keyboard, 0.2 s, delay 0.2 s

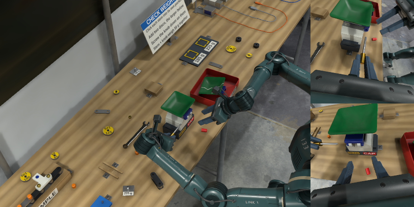R 123 1297 1111, -70 68 22, 31 1 95, 50. L -15 1289 1008, 43 64 63, 83 -1 -56, 12. Base. Camera 1395, -4 73 68, 100 6 0

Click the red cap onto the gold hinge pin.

R> d2 f13 q1 x6 L> d5 w7 x12
